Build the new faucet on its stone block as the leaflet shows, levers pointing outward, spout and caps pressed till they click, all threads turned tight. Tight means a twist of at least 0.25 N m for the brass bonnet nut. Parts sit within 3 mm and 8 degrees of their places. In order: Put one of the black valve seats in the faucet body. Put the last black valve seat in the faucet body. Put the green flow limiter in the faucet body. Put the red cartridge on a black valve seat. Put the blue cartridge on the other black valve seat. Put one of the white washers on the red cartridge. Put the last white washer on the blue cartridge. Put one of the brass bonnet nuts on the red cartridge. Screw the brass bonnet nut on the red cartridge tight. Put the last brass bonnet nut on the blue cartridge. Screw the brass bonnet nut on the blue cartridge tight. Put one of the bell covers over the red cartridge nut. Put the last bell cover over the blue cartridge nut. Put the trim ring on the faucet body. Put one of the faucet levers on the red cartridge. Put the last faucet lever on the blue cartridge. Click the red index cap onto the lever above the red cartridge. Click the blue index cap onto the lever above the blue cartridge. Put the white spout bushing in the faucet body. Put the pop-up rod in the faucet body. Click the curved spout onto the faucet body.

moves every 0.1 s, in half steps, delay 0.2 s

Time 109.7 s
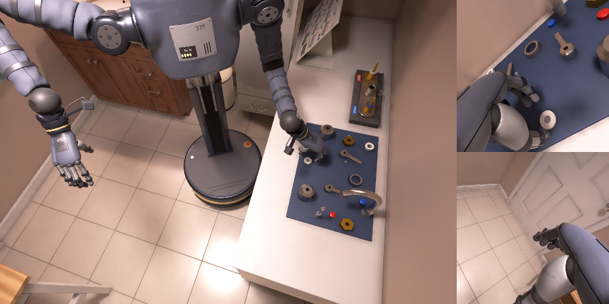C561 R377675336500600500522500402096t515488623i521606624m504606625r487607622l472604602e334578411 L563741373502600504405500530043t515482625i524424626m507424625r490460566l478461560e530696460

hold
hold
L500512502
L500522502
L500528502500500502500
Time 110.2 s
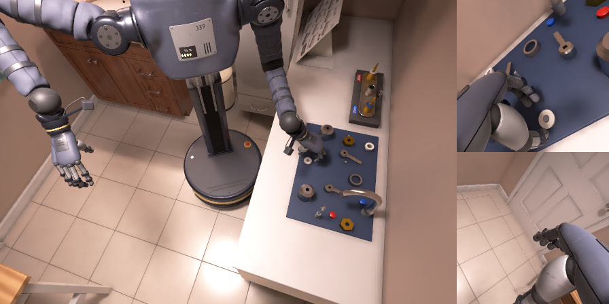C561 R377675336500600500522500402096t515488623i521606624m504606625r487607622l472604602e334578411 L563742373502600503405501530043t515482625i524424626m507424625r490460566l478461560e529696460

L500528500
L502524500
L500518500
L500510500
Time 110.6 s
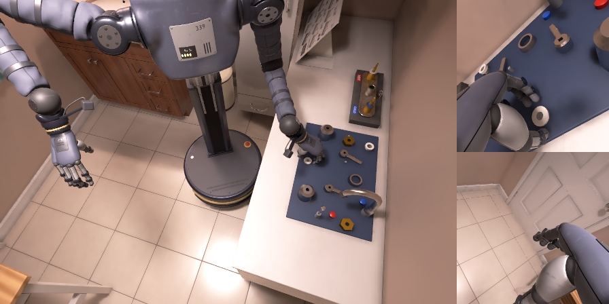C561 R377675336500600500522500402096t515488623i521606624m504606625r487607622l472604602e334578411 L563748373501600503405500530043t515482625i524424626m507424625r490460566l478461560e529696460

hold
hold
Lt500495500i500505500m500504500
Lt500494500i500506500m500505500
Lt500494500i500506500m500505500
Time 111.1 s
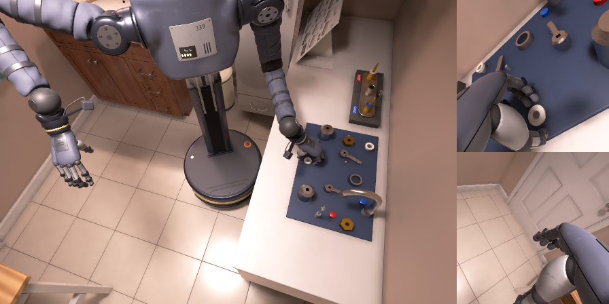C561 R377675336500600500522500402096t515488623i521606624m504606625r487607622l472604602e334578411 L563749373501600503404500530043t515482625i524424626m507424625r490460566l478461560e528696460

Lt500495500i500506500m500505500
Lt500496500i500506500m500505500
Lt500496500i500506500m500505500
Lt499500500i499501500m500505500
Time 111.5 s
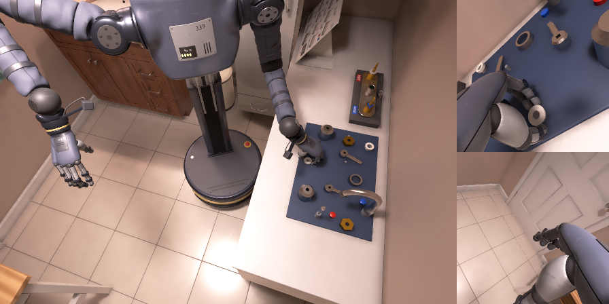C561 R377675336500600500522500402096t515488623i521606624m504606625r487607622l472604602e334578411 L563749373501600503404500530029t515475625i524432626m507431625r490460566l478461560e528696460

Lt500497499i499503499m500501499
Lt501491498i499505499m500502499r500500499l501500499
Lt501486497i499507498m499504498r500500497l501499497
Lt501487497
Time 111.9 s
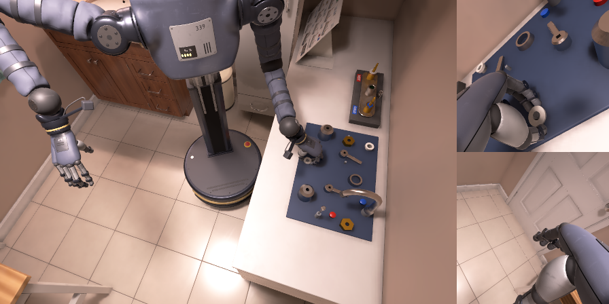C561 R377675336500600500522500402096t515488623i521606624m504606625r487607622l472604602e334578411 L563749373501600503404500530027t515475625i524434626m507433625r490460566l478461560e528696460

Li499508498m500506498r500500497l501500497
Lt501488497r500500497l501500498
Ll501500498
Lr500500497l500500498
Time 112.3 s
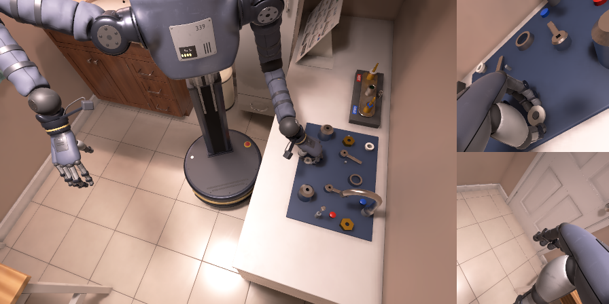C561 R377675336500600500522500402096t515488623i521606624m504606625r487607622l472604602e334578411 L563749373501600503405500530024t515473624i524434626m506433625r490460562l479461556e528696460

hold
L500498500r500499497l500500498
L500484500
L502466500
L504442504t501487497r500499498l500499499e514498503
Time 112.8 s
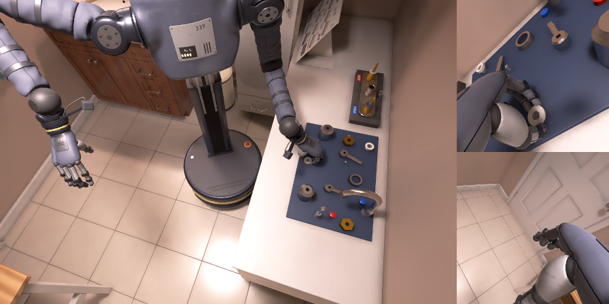C561 R377675336500600500522500402096t515488623i521606624m504606625r487607622l472604602e334578411 L563749373501600503404500530024t515473624i524434626m507434625r490460559l479461554e528696460

L511426511500498500500e520496505
L539434530500492500500l500499499
L566452551500486500500r499499499l500499499
L579466564500484500500
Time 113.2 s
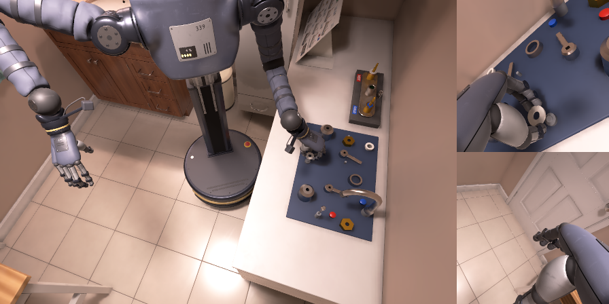C561 R377675336500600500522500402096t515488623i521606624m504606625r487607622l472604602e334578411 L564738374501600503404500529024t515473625i524434626m507434625r490459557l478460552e531696461

L581472566502482500500t502486496r499498499l500499499
L583472566502482500500e528478533
L583470566500482500500e528476535
L583472566500484498500e524478531
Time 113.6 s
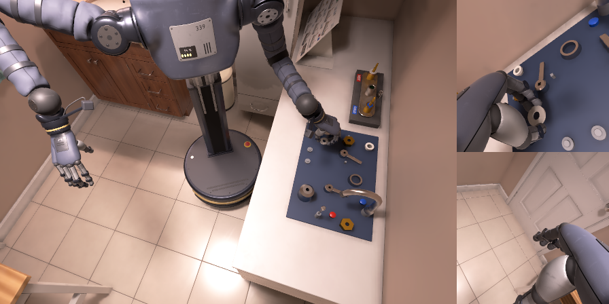C561 R377675336500600500522500402096t515488623i521606624m504606625r487607622l472604602e334578411 L580729387500600503402500518024t515473624i524434626m507433625r490457556l478459551e535692467

L583472566500484498500e523482527
L583472568500482500500e523482523
L583472568500482500500e525480519
L581472566502482500500
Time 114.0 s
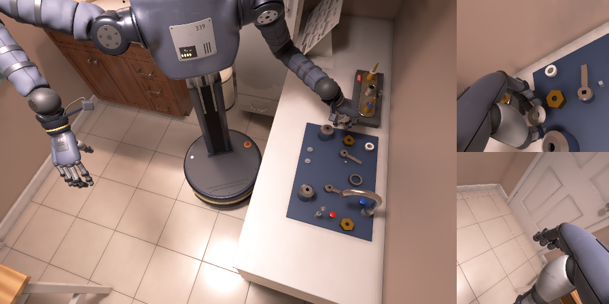C561 R377675336500600500522500402096t515488623i521606624m504606625r487607622l472604602e334578411 L598723401500600503400500506024t515473624i524434626m507433625r489457555l478458551e541688474

L581472566502484498500
L583472566500484498500
L583472566500482500500
L577476562500482500500e534480506
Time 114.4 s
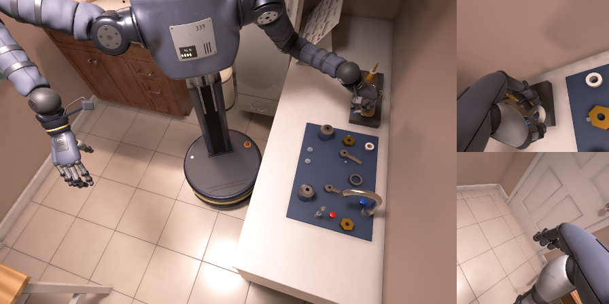C561 R377675336500600500522500402096t515488623i521606624m504606625r487607622l472604602e334578411 L616717415499600503400500493024t515473624i524434626m507433625r489457555l478458551e546684478

L569484556500484498500
L546504536
L521522517502496500500
L506520506
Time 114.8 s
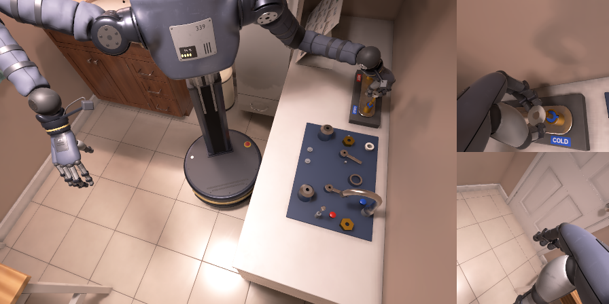C561 R377675336500600500522500402096t515488623i521606624m504606625r487607622l472604602e334578411 L632712429499600503402500480024t515473624i524434626m507433625r489457555l478458551e553680479

hold
hold
hold
L496510496
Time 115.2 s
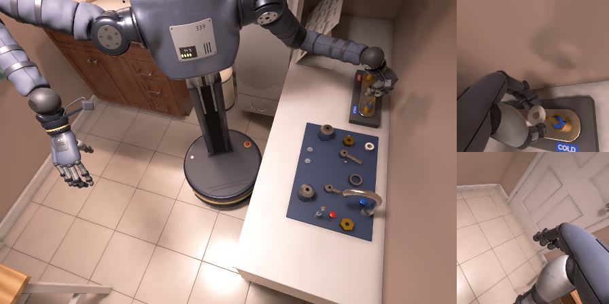C561 R377675336500600500522500402096t515488623i521606624m504606625r487607622l472604602e334578411 L635715431499600504402500478024t515473624i524434626m507433625r489457555l478458551e553680478

L494520492
L496524494
L498520498
L500512500
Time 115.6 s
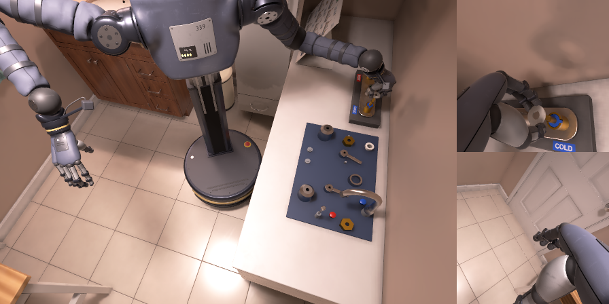C561 R377675336500600500522500402096t515488623i521606624m504606625r487607622l472604602e334578411 L635718430499600504402500478024t515473624i524434626m507433625r489457555l478458551e552681478

L500504500t502487497i498509497
hold
hold
L502502500
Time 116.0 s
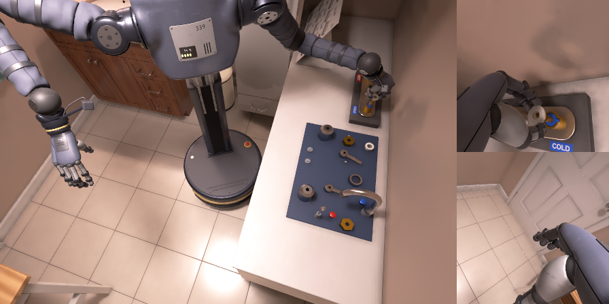C561 R377675336500600500522500402096t515488623i521606624m504606625r487607622l472604602e334578411 L635720430499600504402500478024t515473624i524435626m507434625r489457555l478458551e551681477

L502504500
L502506500
L500508500
L500508500
